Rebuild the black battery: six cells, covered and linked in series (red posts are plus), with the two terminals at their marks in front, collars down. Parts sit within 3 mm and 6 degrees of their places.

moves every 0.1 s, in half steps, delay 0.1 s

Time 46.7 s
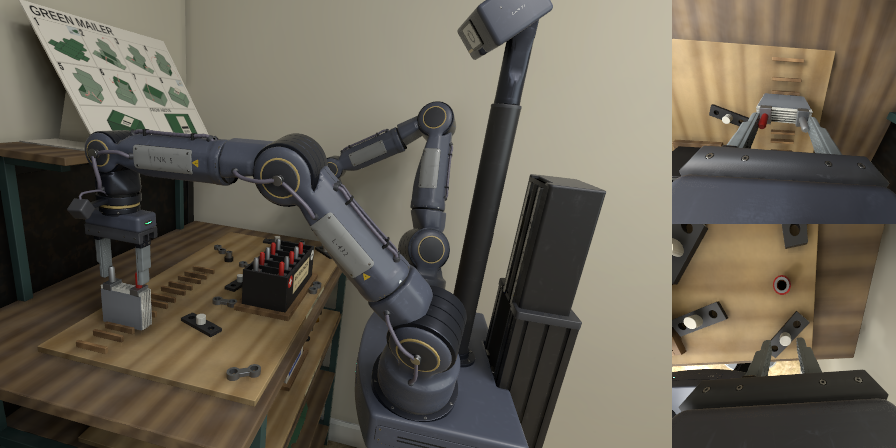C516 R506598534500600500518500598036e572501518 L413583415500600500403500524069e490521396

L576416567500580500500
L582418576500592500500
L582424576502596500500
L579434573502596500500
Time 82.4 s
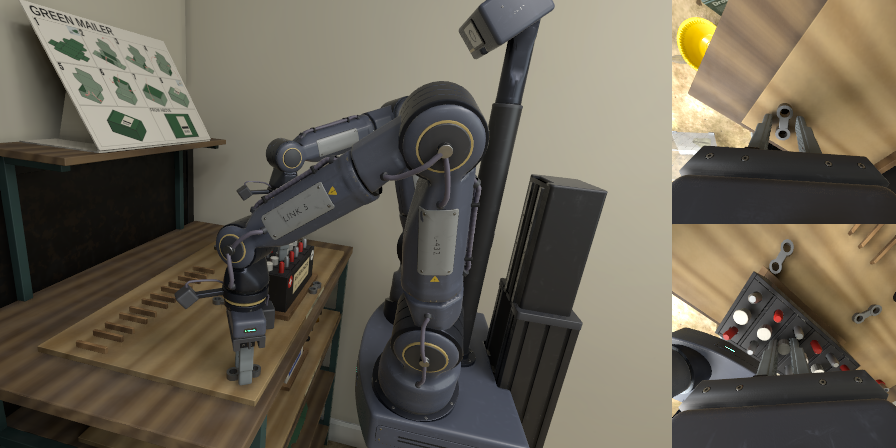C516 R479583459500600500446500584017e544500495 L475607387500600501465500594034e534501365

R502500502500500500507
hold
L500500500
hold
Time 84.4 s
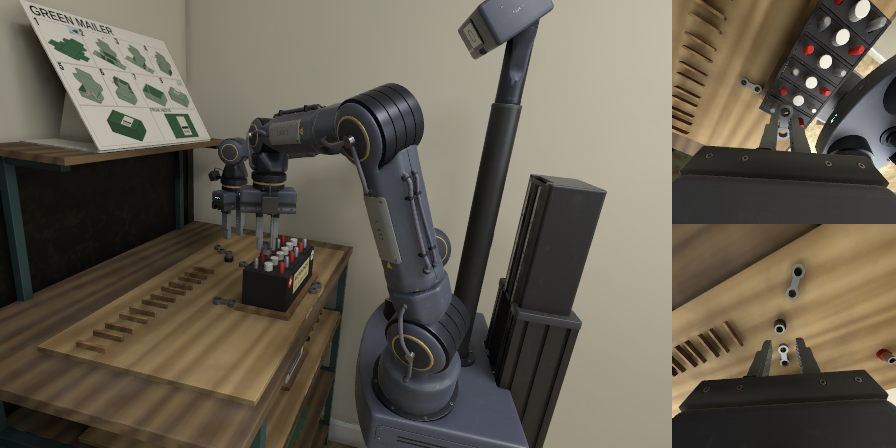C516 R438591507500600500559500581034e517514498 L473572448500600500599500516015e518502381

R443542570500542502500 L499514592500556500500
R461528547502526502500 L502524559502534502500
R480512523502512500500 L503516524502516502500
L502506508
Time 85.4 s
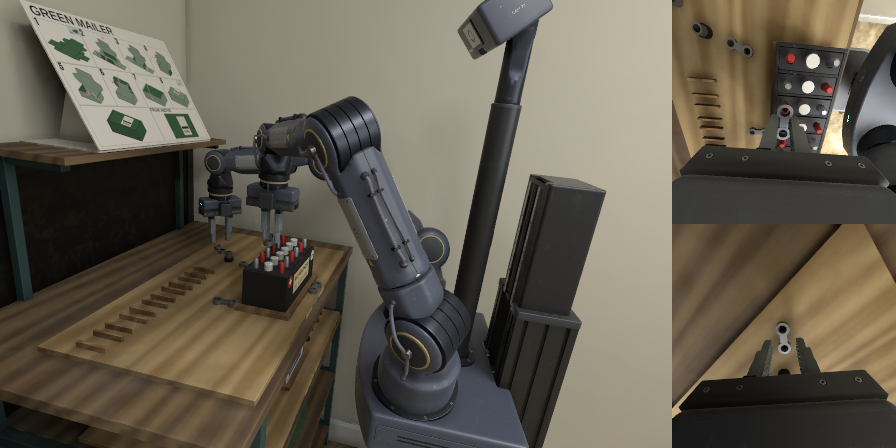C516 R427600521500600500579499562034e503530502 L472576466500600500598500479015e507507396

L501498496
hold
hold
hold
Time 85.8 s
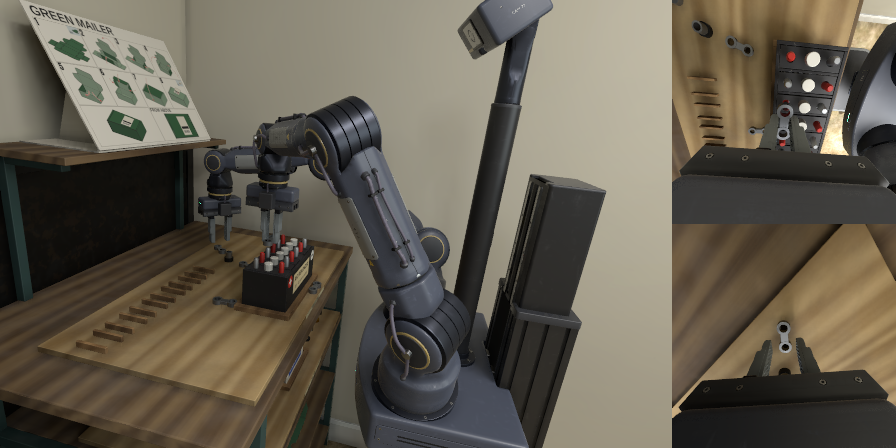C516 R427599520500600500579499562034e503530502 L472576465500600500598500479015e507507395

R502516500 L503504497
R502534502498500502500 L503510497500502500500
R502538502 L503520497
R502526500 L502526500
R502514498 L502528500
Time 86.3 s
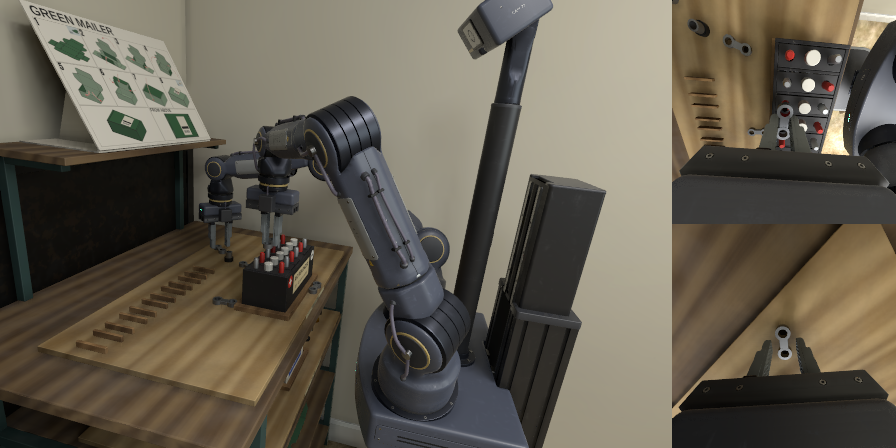C516 R427605521500600500579501562034e502531503 L473578465500600500597500478015e507507395

L502526500
L502514500
hold
hold
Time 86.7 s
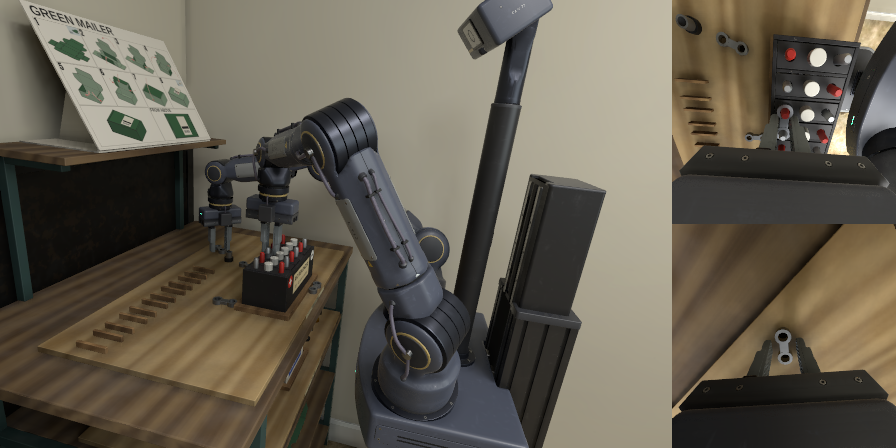C516 R427607521500600500579501562034e502531503 L473583465500600500597500478015e506508396

R502498500500500500474 L502500498500500500510
L502500498500500500506
hold
hold
L502500500
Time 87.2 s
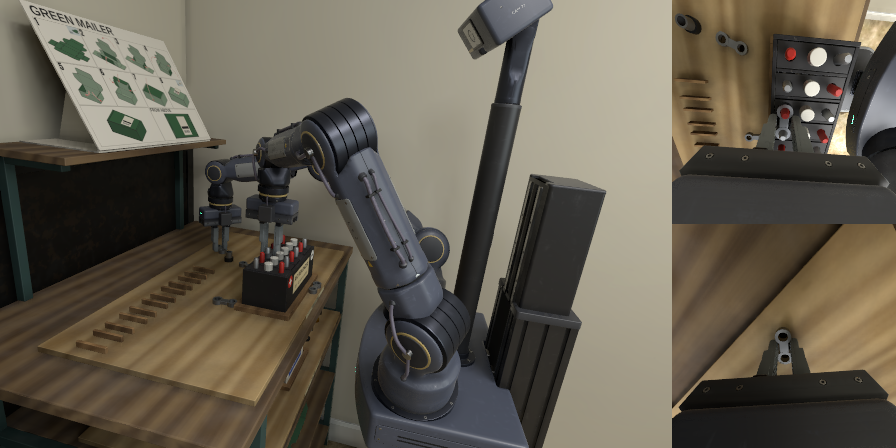C516 R427607521500600499579501562016e502531503 L473583465500600500598500478021e506508396

hold
R503494497500502500500 L502494500
R509476494500506500500 L502474500500498500500
R517454486500510500500 L503450493500490500500
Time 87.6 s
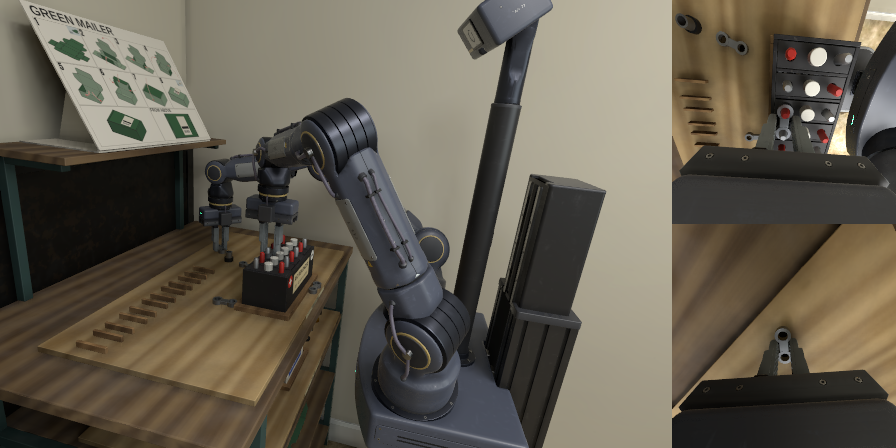C516 R427606521500600499579500561015e502531503 L472583465500600500598500478021e506508396

R540434467502522500500 L508440470500464500500
R563424450502534500500e559430461 L514444440500434500540
R580422436500542500500e576420455 L517458419500412500540
R587430430500546500500 L519474410500404500540
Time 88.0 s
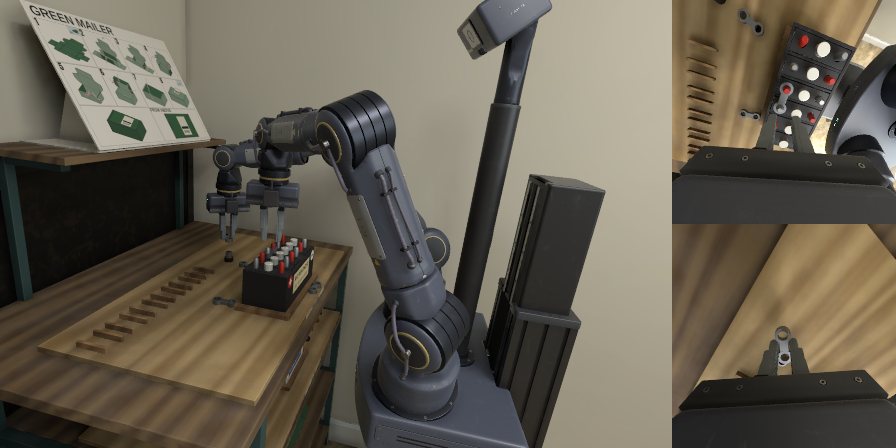C516 R436593513499600500589500546015e510521498 L474572457500600500600500510021e512505391

R589436428500550498500 L517486410500398500540
R592442425500552498500 L519492410500398500540
R593448427500550498500 L519496408500400500500
R596452424500548498500 L518500404500404500500
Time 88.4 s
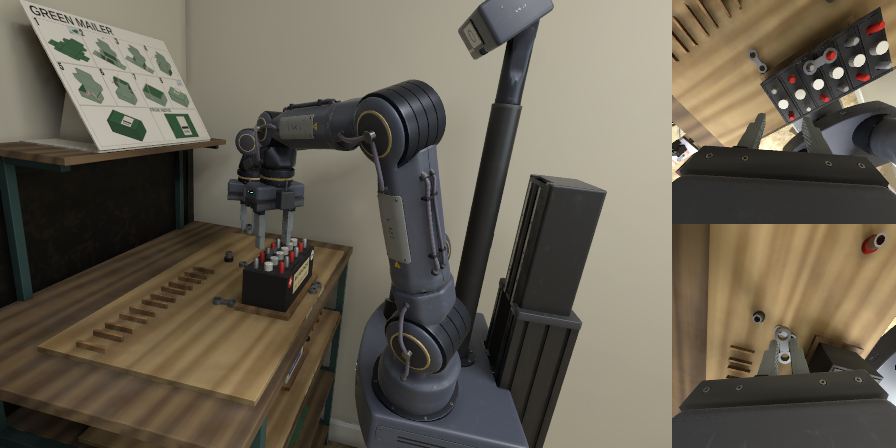C516 R454581498499600500599501512015e528506491 L478569438500600501569500573060e524501379

R593462427500542498500 L517500417498426500500
R587474430500538500500 L515502435498448498500
R566494447500528500500 L508500463500472498500
R542510468500516498500 L503500487
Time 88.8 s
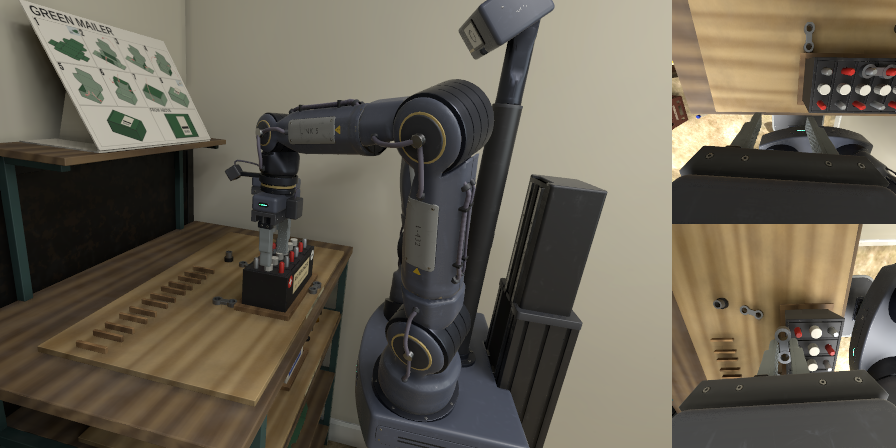C516 R471574485499600500599501485015e548499489 L480569424500600500529500596063e535500369

R519512486
R509504494500502500500
hold
R502498502
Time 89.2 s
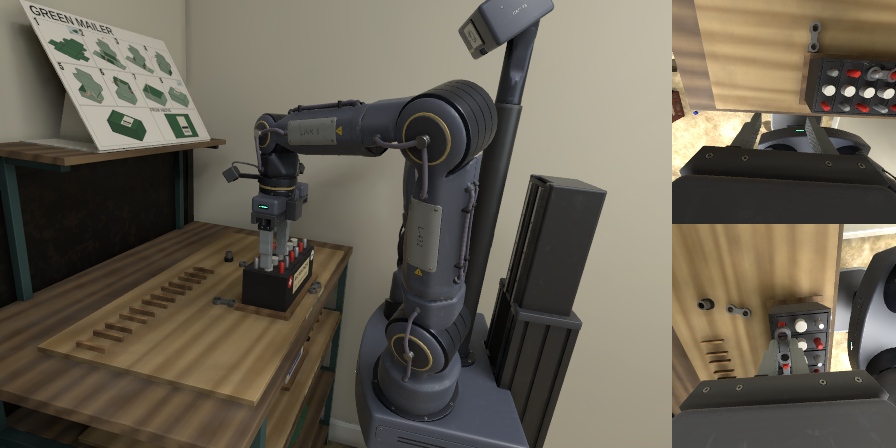C516 R476576481500600500598500478015e552498489 L481570422500600500525500597063e536500368

hold
hold
L502498502
R500500502 L503498503
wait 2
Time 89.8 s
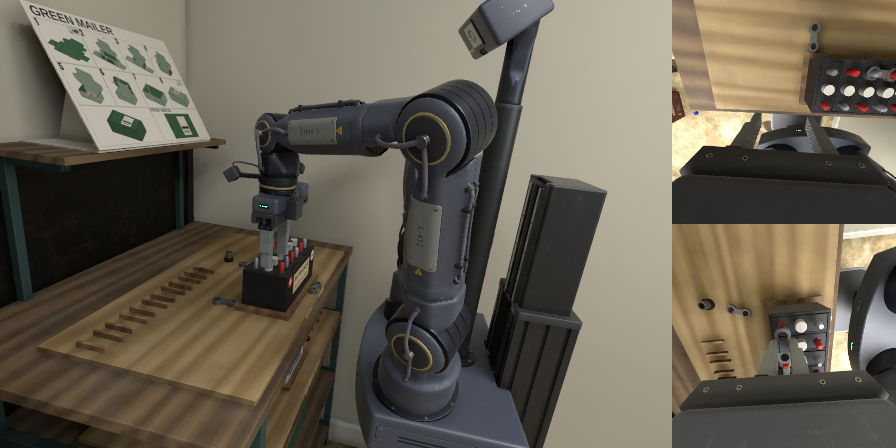C516 R476576481500600500598500478015e552498489 L481569422500600500525500597063e536500368

hold
R502502502
R501508504500500502500
R501520504
R502528502
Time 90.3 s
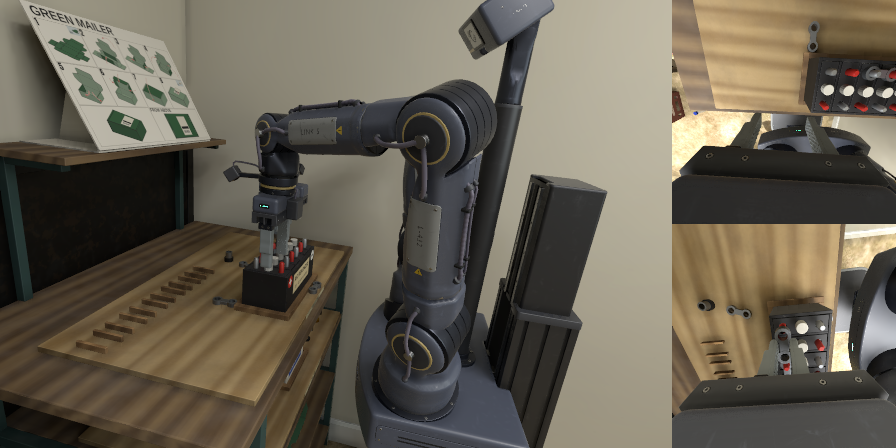C516 R476577481500600500598500478015e552498489 L481569422500600500525500597063e536500368

R502530500
R502524500
R502514500
hold
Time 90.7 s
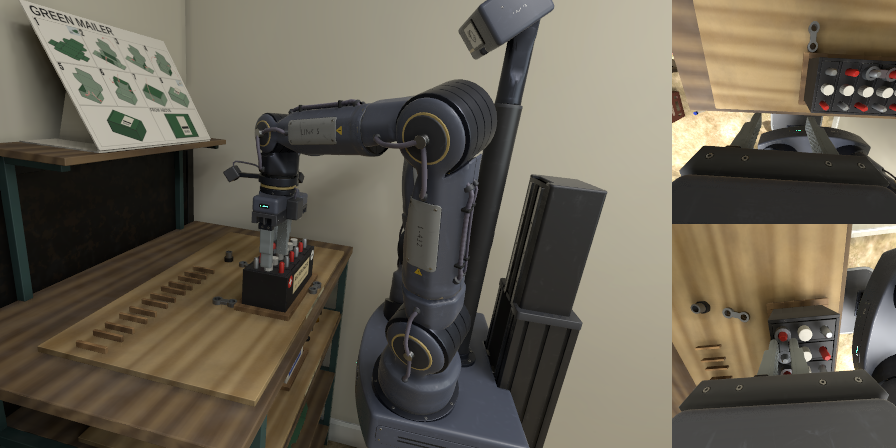C516 R476583482499600500598501478015e550498488 L481569422500600500525500597063e536500368

hold
R502500500500500500510
R502500500500500500506
hold
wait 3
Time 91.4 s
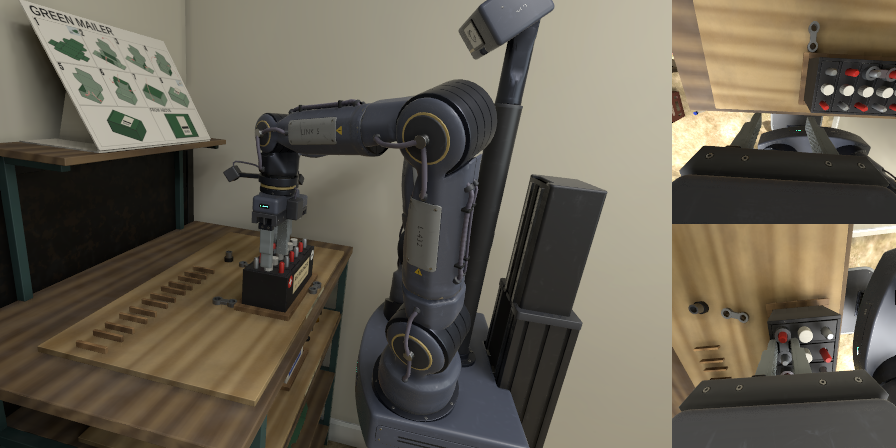C516 R476583482499600500598501478021e550498488 L481569422500600500525500597063e536500368

R502488500
R502468500
R493458506500492500500
R479468515500476500500
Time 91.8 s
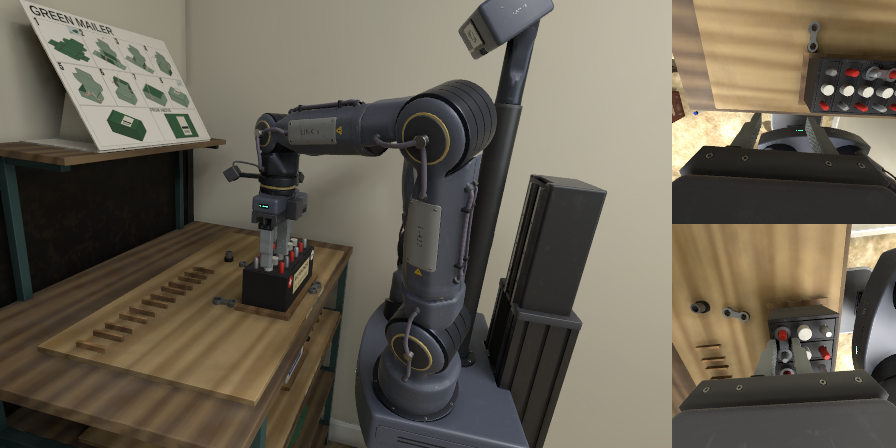C516 R476582482499600500598501478021e551498489 L481569422500600500525500597063e536500368

R459490527500454500513 L508496510500500502500
R441514537500432500500 L517490531501500504500
R434534543500414500500 L529484559502500508500
R435548541500408500500 L539480586502500510500
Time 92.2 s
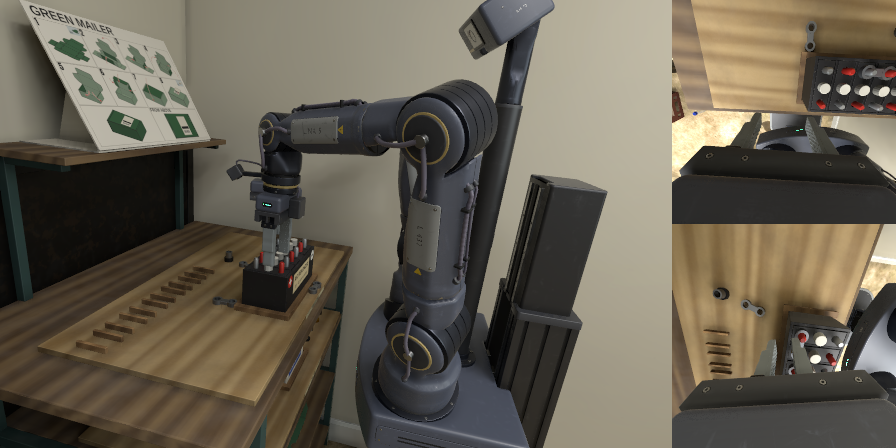C516 R468578486500600500600500508021e544500490 L482569425499600501525500597063e536500368

R446558534500408500500 L547484604503500514500
R453570531500408500500 L552494616503500516500
R466572522500420502500 L552512616506500517500
R482564512500444502500 L550534610506500517500
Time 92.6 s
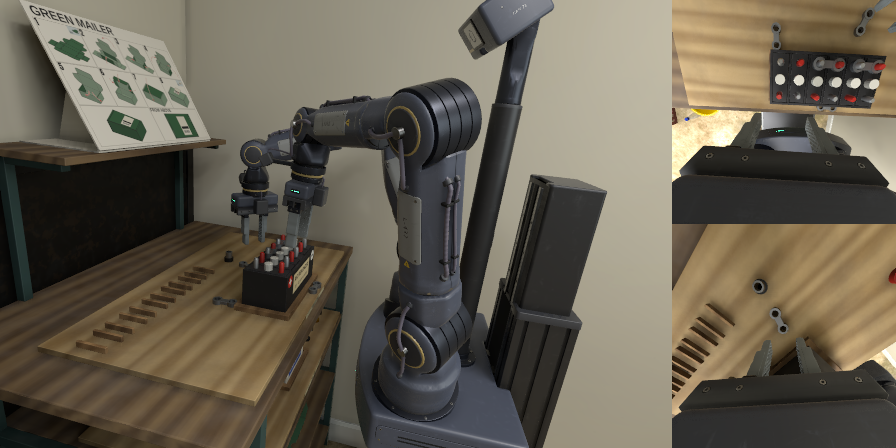C516 R457588493501600500580500560034e530506493 L489566442491600502525500597063e532499375

R495542503500468502500 L545558595506500517500
R500518500 L536582580505500515500
L525598560505500515500
R502498500500500500500 L517608539505500513500
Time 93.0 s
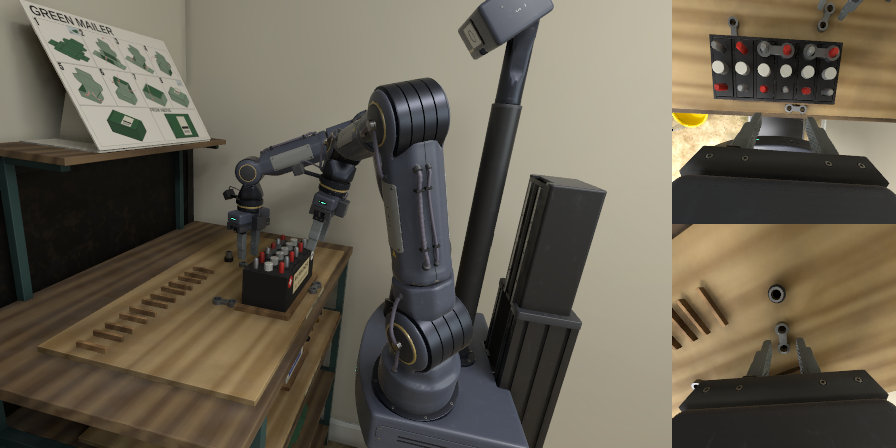C516 R453600495500600500553500584034e525509495 L499577465478597505525500597063e527499389

L511598520504500511500
L504576507
R502498498 L500546500501502504500
L500520498
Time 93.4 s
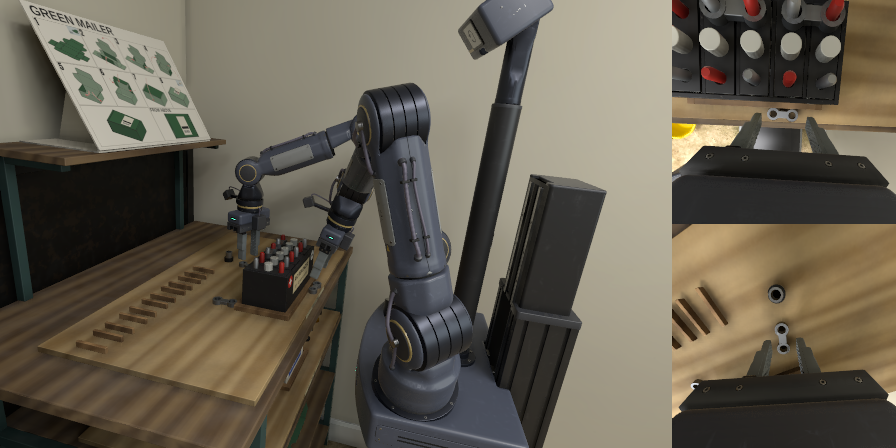C516 R453600496500600500553500585034e525509495 L501595471471595507525500597063e525500400

L502504498
hold
hold
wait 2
R502498498 L500498498
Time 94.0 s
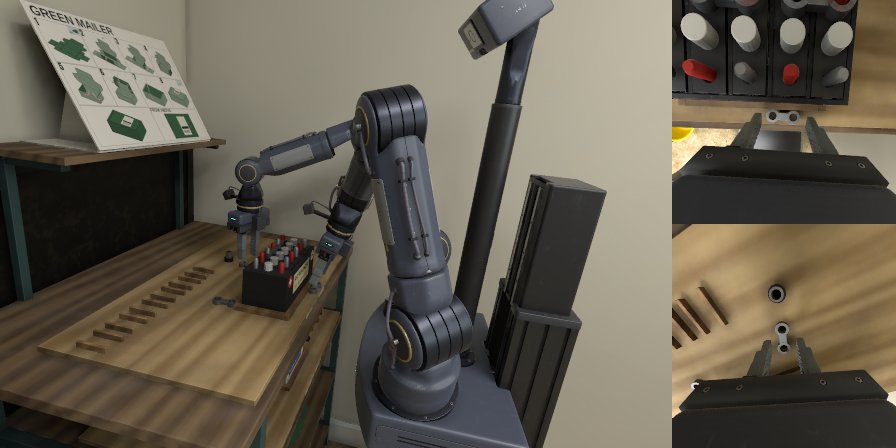C516 R453599495500600500553500585034e525509495 L501599471470595508526500597063e525500402

hold
hold
hold
L502516498
L502530498502498500500
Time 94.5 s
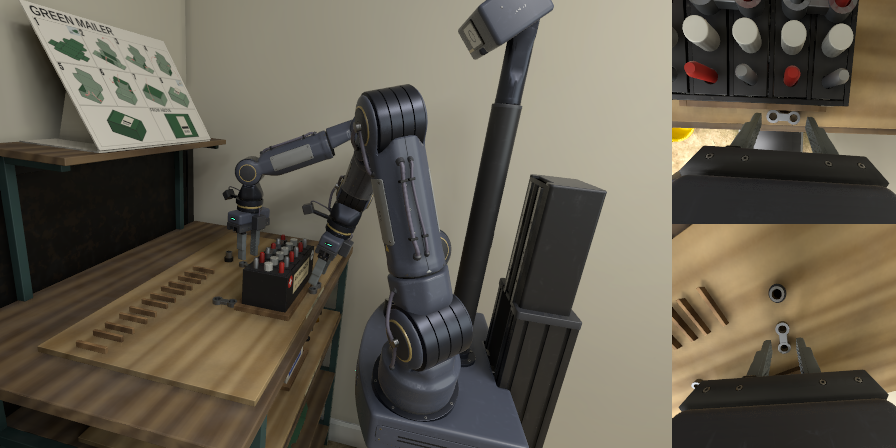C516 R453599495500600500553500584034e525509495 L501599471470595508526500597063e524500402

L500534498
L500526498500500502483
hold
L504504499500500500500
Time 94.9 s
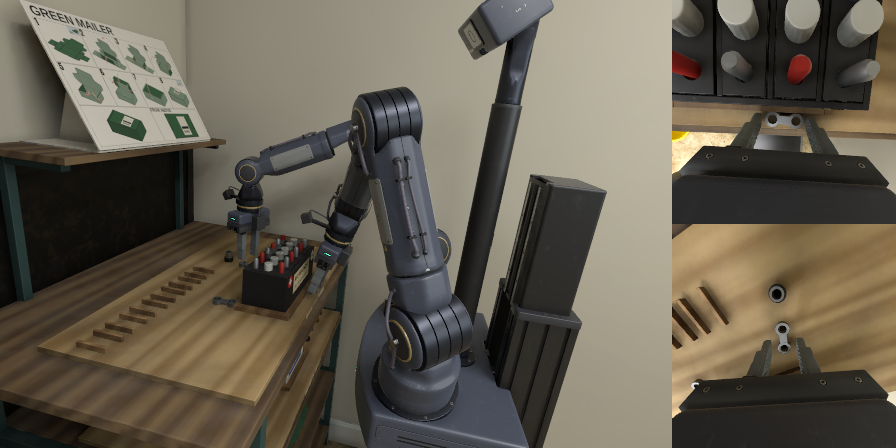C516 R453599495500600500553500584034e525509495 L501605471470595508525500597063e523501405

hold
L502496500
L503484497
L507468492
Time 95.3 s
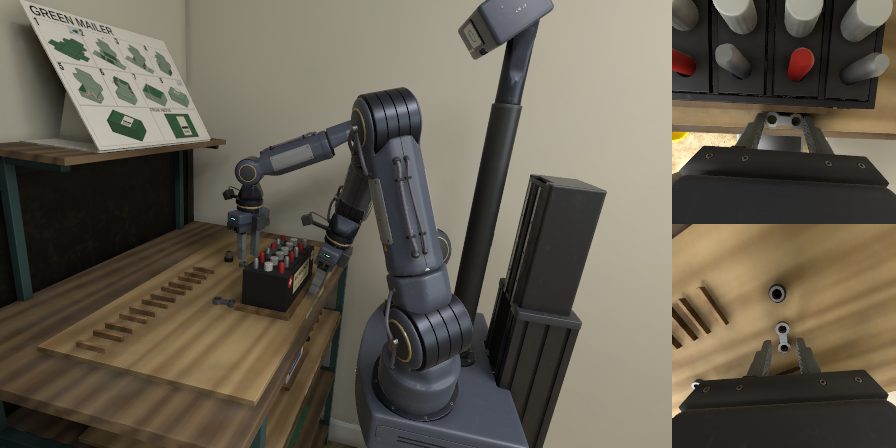C516 R453599495500600500553500584034e525509495 L501606471470595508525500597055e523501405

L512452481
L516438472
L516418460
L512402450500498500500
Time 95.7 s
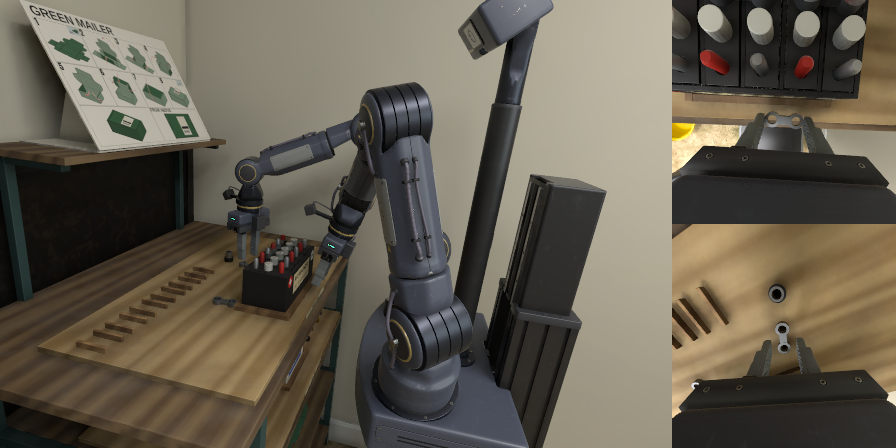C516 R453599495500600500553500584034e525509495 L502599469470595508525500597055e527499397

L498392445
L482392445500498500500
L455410452498496500500
L432436461
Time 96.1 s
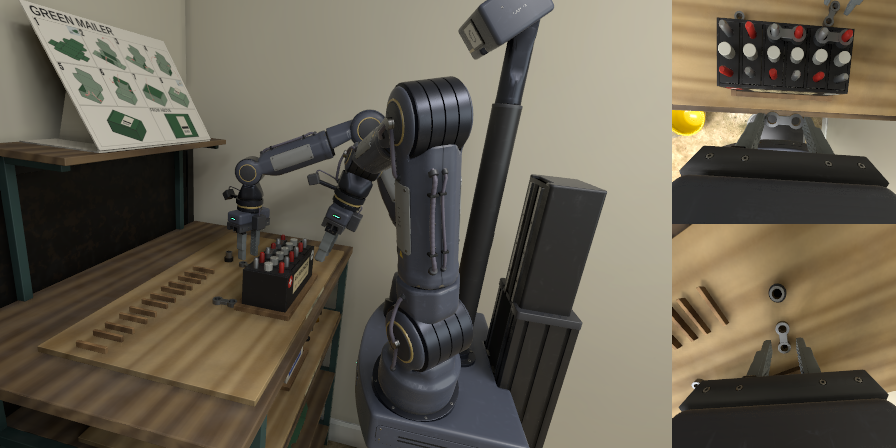C516 R453599495500600500553500584034e525509495 L503576457470595508524499597055e534498379

L429484483498496500500
L436518497
L459536507500498502500
L477532507
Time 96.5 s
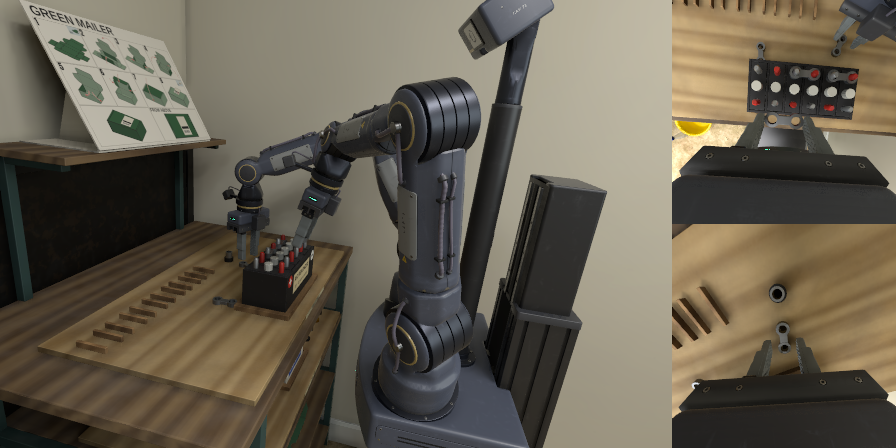C516 R453599495500600500553500584034e525509495 L489571452470595506522500598055e533498377

L491518504
L498506500
hold
hold
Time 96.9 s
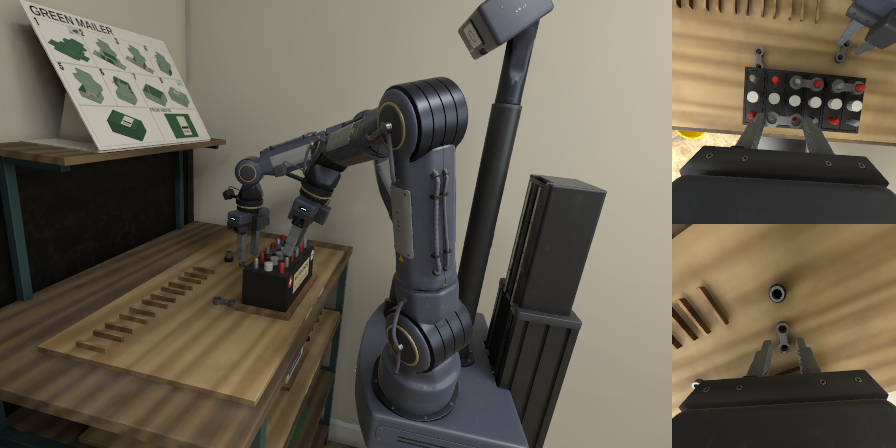C516 R453599495500600500553500584034e525509495 L486575453470595507521500598055e531499379

hold
hold
hold
L502498502
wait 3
R502516500 L500504498
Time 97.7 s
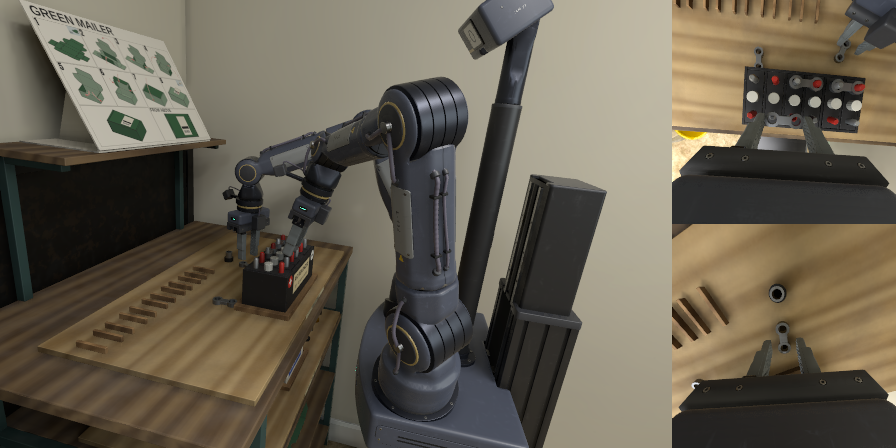C516 R453599495500600500553500584034e525509495 L486575454470595507521500598055e531499379

R502534498 L500510498
R500538498 L500520498
R502526500 L502526500
R502514500 L502528500
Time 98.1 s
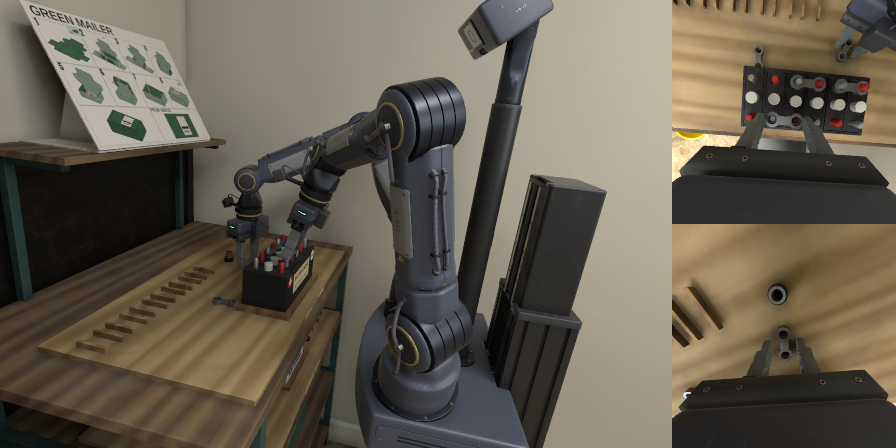C516 R453605495500600500553500585034e523510495 L485578453470595507521500598055e531499380

R502504500 L502524500
L502516500
hold
L502500500
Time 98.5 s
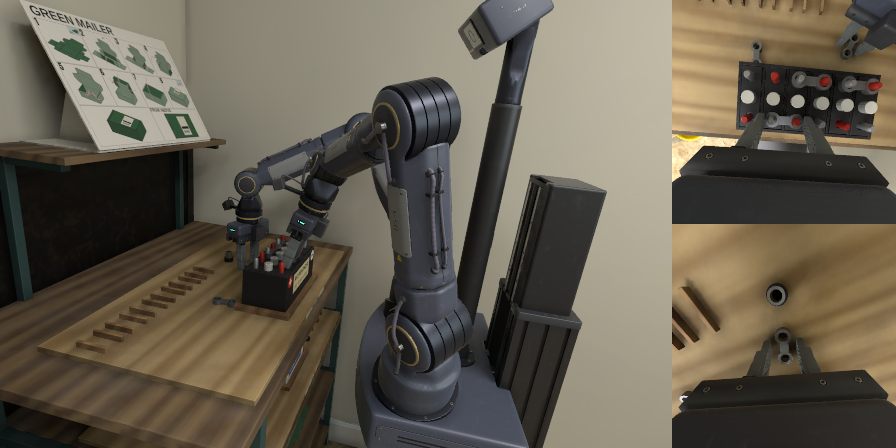C516 R453607495500600500553500585034e522510495 L485582453470595507521500598055e530499381

hold
R502498500500500500474 L502500500500498500510
L502500500500498500506
L502500500500500500500
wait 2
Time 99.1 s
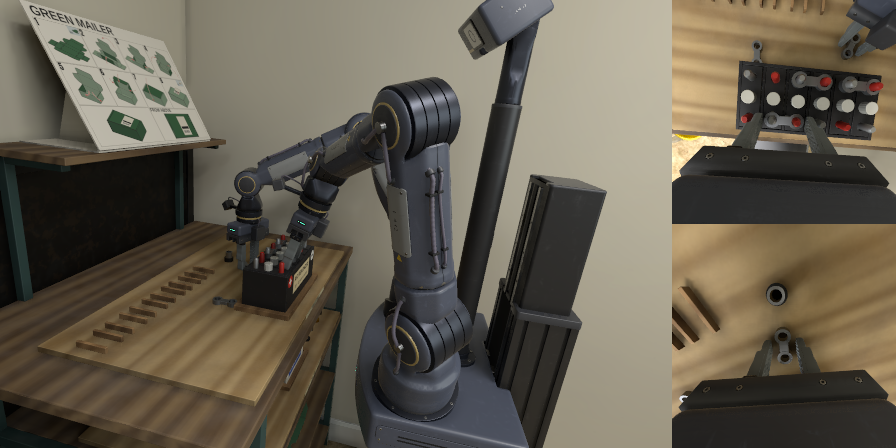C516 R453607495500600500553500585034e522510495 L485583453470595506521500598061e530499381

hold
L502494500
L502474500
L498450498500500498500
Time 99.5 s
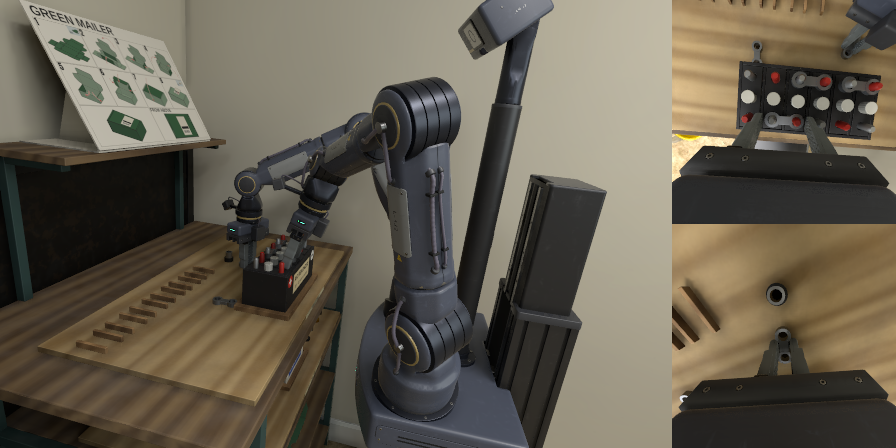C516 R453607495500600500553500585015e522510495 L485582453470595506521500598061e530499381

L472438492499498494500
L439440483497498488473
L406468473496498482500
R502494500500498500500 L391504468495496478500
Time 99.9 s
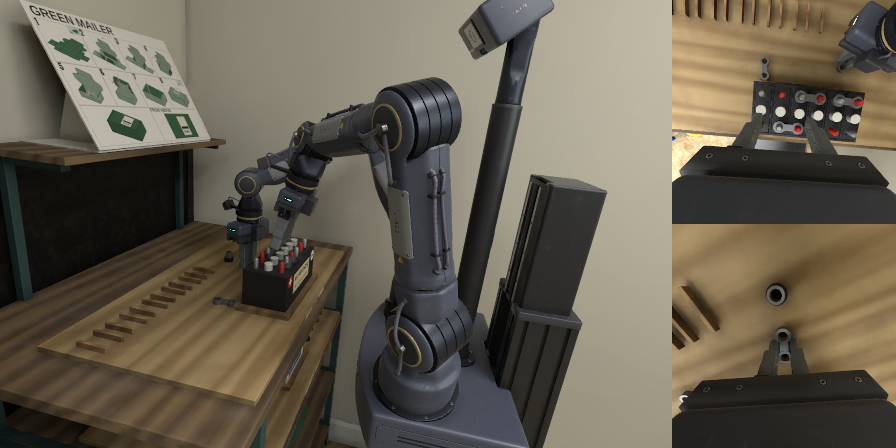C516 R453607495500600500553500585015e522510495 L477570451475597505520500598061e529499380

R502474500500488500500 L389544469495496478500
R503446497500472500500 L406576473495496478500
R509414494500444500500 L432602478496496480500
R516396490500422500500 L460612486496496482500
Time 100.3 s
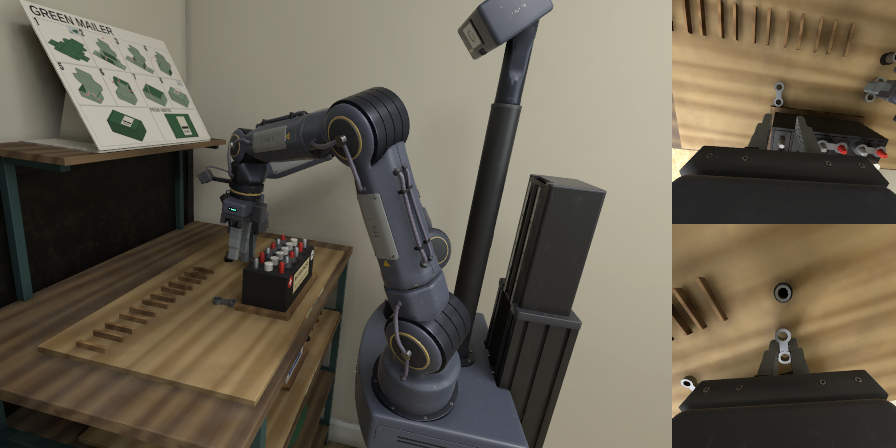C516 R453600495500600500542500591015e524509496 L456581445492600501517500599034e515503387

R527392482500408500500e547476518 L482596492497498486500
R539402473500404500500 L495570497
R553420462500402500500 L502536500502500498500
R564438457500404500500
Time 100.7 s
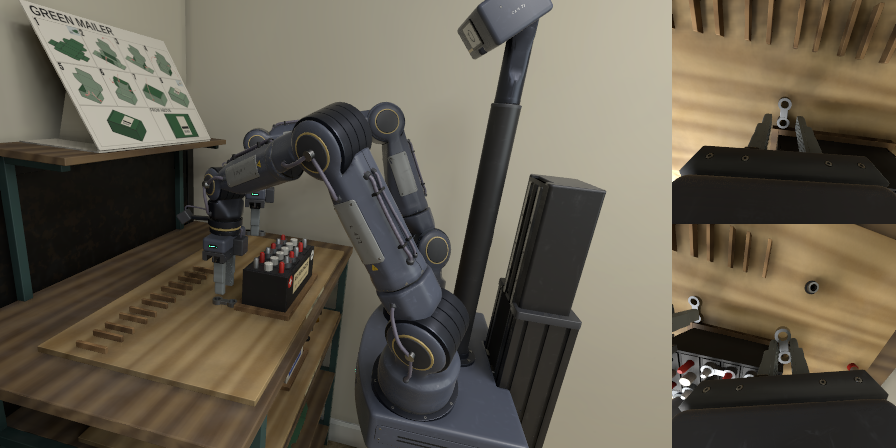C516 R459579490500600500478500598015e534504500 L452599444500600500516500599034e504509393

R575458449500402500500 L502498500
R582480443500404498500
R589500438500404498500
R587512438500414500500
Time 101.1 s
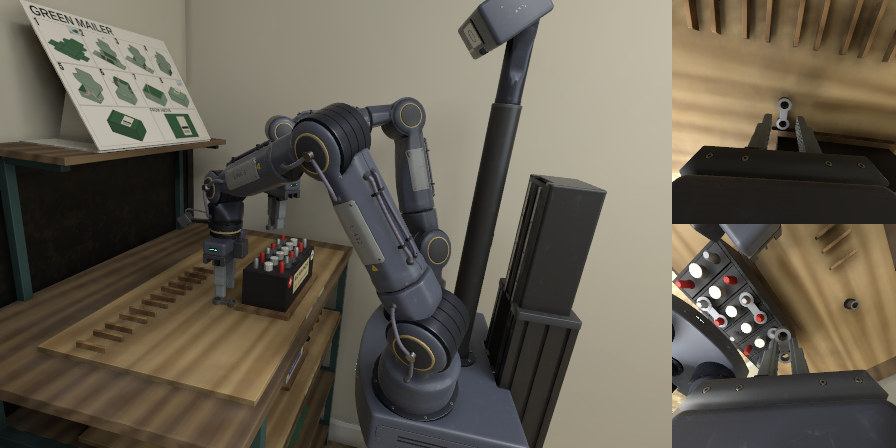C516 R475572480500600500420500560015e546500505 L452600444500600500516500599034e503510393

R573518449500436500500
R556518463500456500500
R529512482500480500500
hold
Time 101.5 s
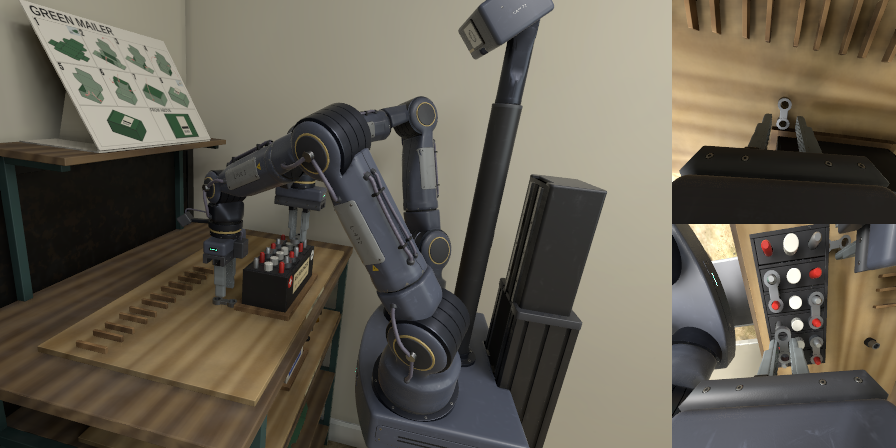C516 R488576471500600500403500523015e554499508 L452599444500600500516500599034e503510393

hold
hold
R502502498500500498500 L502516500498498500500
R502508498500498498500 L502532500
R500520498 L500536500500498500500
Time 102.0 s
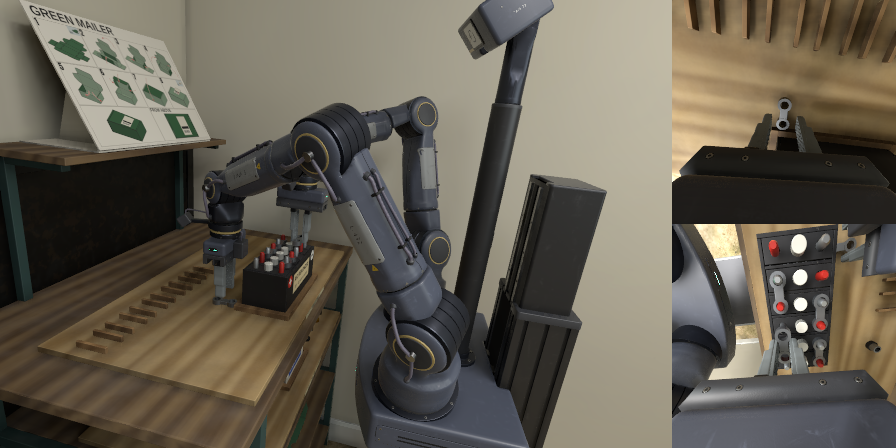C516 R489576470500600500402500522015e555499508 L452600444500600500516500599034e503510393

R502528500 L502526498
R502528500 L502516498
R502524500
R502514500
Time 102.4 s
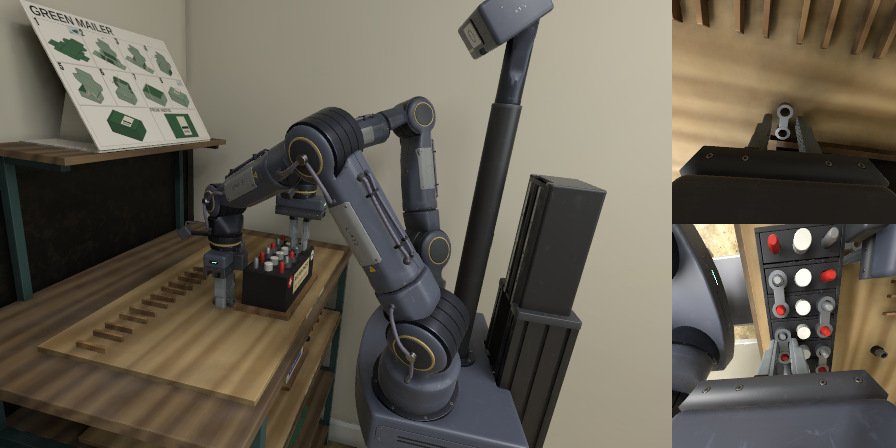C516 R488581470501600500402501521015e553499507 L452607444500600500515500599034e501511395

hold
R502500500
hold
R502500500500500500510 L502498500500500500474
R502500500500500500506
hold
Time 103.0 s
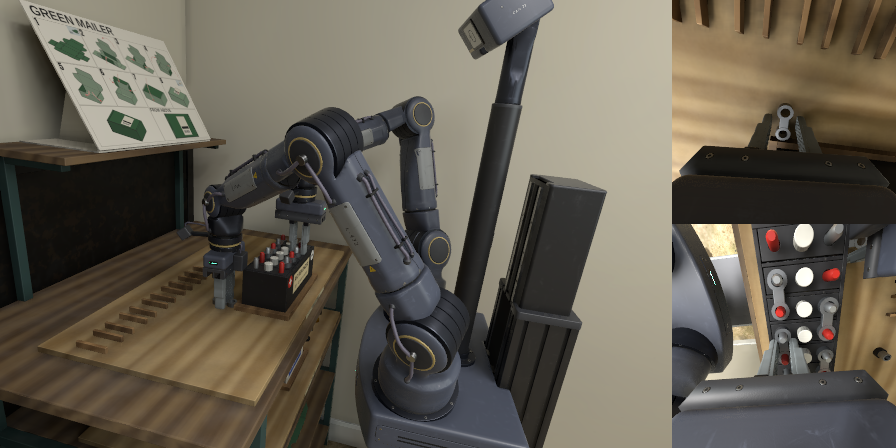C516 R488583470501600500402500521015e552499507 L452607444500600500515500599034e501511395

hold
hold
hold
R502494500 L502496500
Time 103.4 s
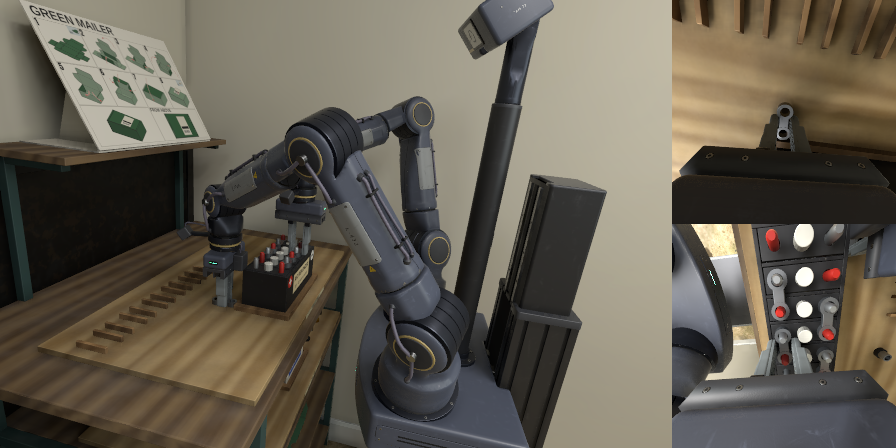C516 R488583470501600500402501521021e552499507 L452607444500600500515500599016e501511395

R502472500 L500484500500504500500
R497448503500504502500 L498468500500508500500
R479440515500516502500 L496450501500516500500
R454448532500528500514 L496440501500526500500
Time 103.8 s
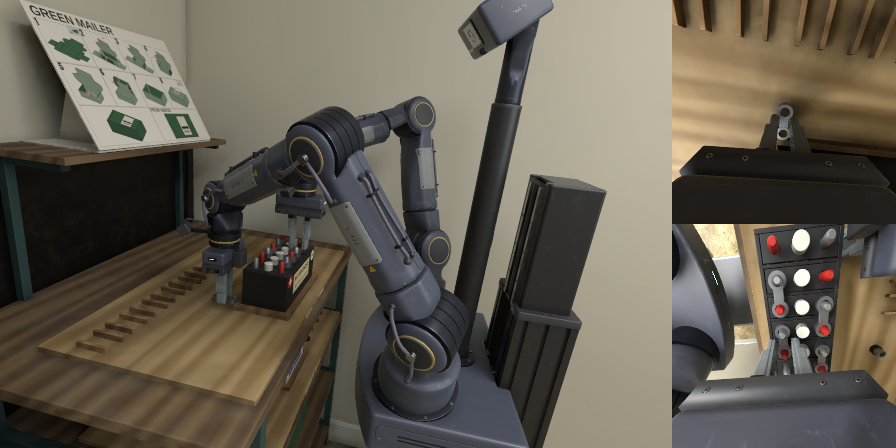C516 R488578470500600500402500522021e554499508 L451604444500600500517500599015e501511394

R424476553500542498500 L493428497500540500500
R402504568500554500500 L492422491500552500500
R391528575500564500500e421520476 L496416491500566500500
R395540572500566502500 L504420489500572500500
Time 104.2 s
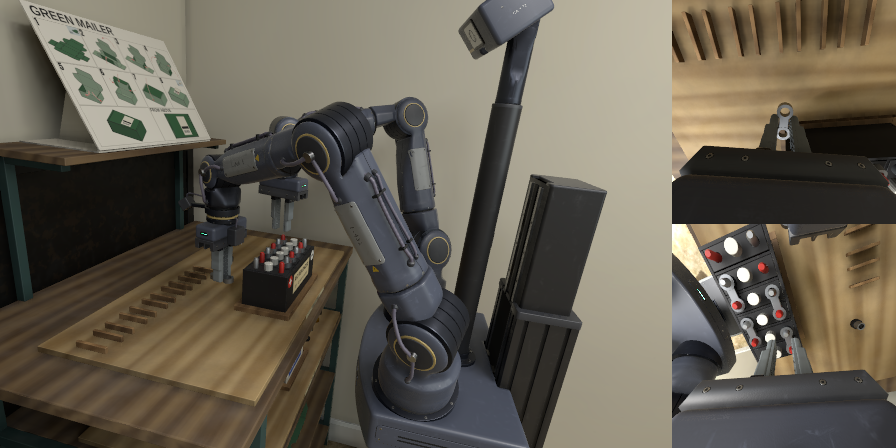C516 R476572478501600500410501543021e546501506 L450592443500600500538500593015e504509391

R398552569500564502500 L512426489500578500500
R401560571500564502500 L521434491500582500500
R408568565500560500500 L533448499500586500500
R418570557502552502500 L542464505500584500500
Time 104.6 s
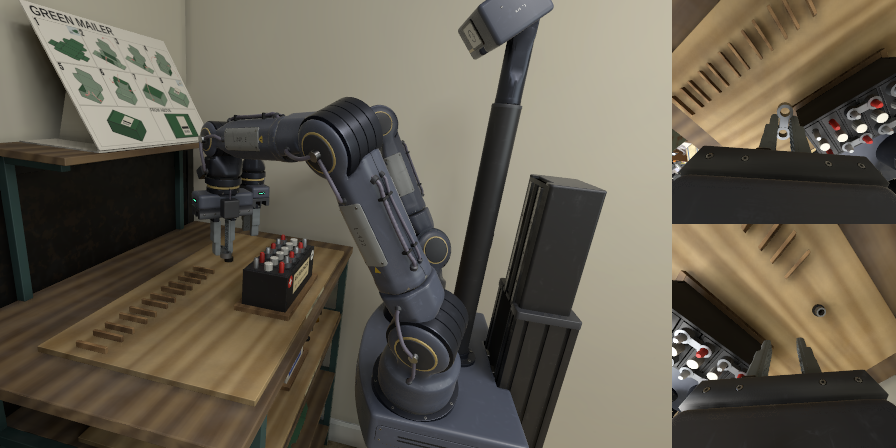C516 R452583495501600499443501582035e528508502 L452575441500600500584500555015e507507386

R441566541502538502500 L552482515500580500500
R466554524500524502500 L556498521500570500500
R486532509 L556512525500556500500
L548520524500542500500
